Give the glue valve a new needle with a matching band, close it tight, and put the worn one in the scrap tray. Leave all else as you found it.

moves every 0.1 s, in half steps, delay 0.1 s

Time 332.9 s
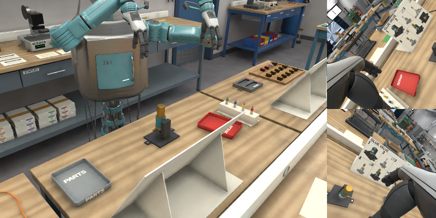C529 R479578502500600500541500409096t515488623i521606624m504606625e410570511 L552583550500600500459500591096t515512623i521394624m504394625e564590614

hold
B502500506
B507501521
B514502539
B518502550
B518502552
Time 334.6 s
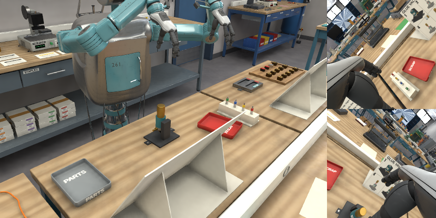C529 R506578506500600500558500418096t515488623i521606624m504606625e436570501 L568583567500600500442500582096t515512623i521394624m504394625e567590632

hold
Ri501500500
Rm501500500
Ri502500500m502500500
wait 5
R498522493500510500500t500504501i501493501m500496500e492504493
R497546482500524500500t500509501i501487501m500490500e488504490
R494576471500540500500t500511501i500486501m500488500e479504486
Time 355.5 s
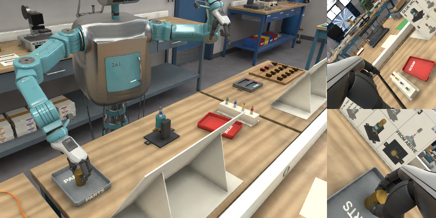C529 R437657417500600500582500443024t515527624i523566625m506566625e378597488 L568583567500600500442500582072t515512623i515395624m506457575e567590632

Rt500508498i500496499m500496499
R500502500500502500500t500499500i500501500m500501500
Rt500499500
R500500500500500500500t500499500i500502500m500502500
R500484500500498500500t500498500i500502500m500502500
R500462500t500496500i500504500m500504500e494476500
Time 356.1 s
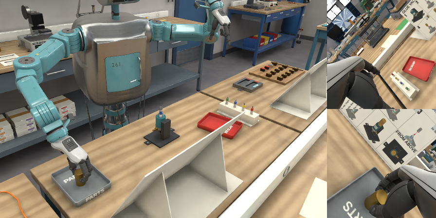C529 R437657417500600500582500442028t515525624i524567625m506568625e377597488 L568583567500600500442500582072t515512623i515395624m506457574e568590632

R507432506t500491500i500510500m500511499
R514410517m500509500
R534408539500498500500
R558418565500496500500
R572428582502496501500
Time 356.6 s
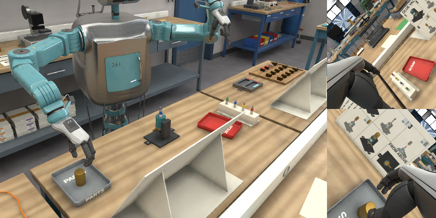C529 R441639421500600499582499443046t515516624i524577625m506578625e374589488 L568583567500600500442500582072t515512623i515395624m506457574e567590632

R577430585502496501500e503458503
R580440588500496500500
R583452593500496500500
R586470596502496501500
R590482598
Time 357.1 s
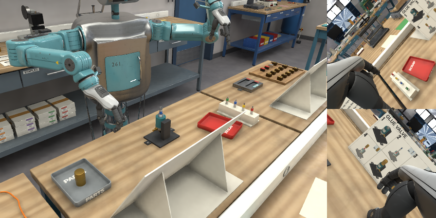C529 R461623444500600499584500446048t515515624i524578625m506578625e376579488 L568583568500600500442500582072t515512623i515395624m506457574e567590632

R589492600501496498500e552478494
R589496601e564476496
R589498601e571480498
R589498600502498501500e583484502
R585500594502496501500e584486506
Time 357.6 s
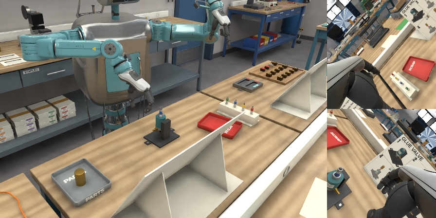C529 R485620470500600499586500448048t515515624i524578625m506578625e391574487 L568583567500600500442500582072t515512623i515395624m506457574e568590632

R579500586e576488510
R555514562e558498509
R526528531e528506504
R508526509e511514499
Re502508499
